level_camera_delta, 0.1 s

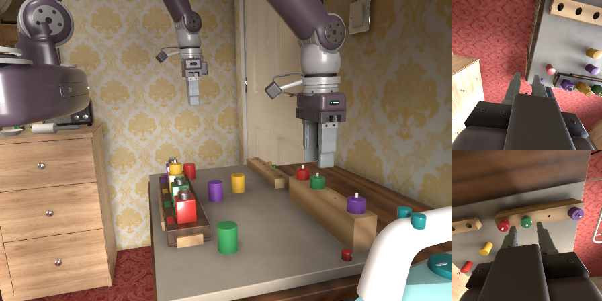R 172 155 596, 0 100 0, 25 0 -97, 42. L -100 64 984, 1 100 1, 24 0 -97, 27. Base. Camera 291, -1 22 98, 100 4 0

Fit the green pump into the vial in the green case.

R500509501 L500500500 B500500500
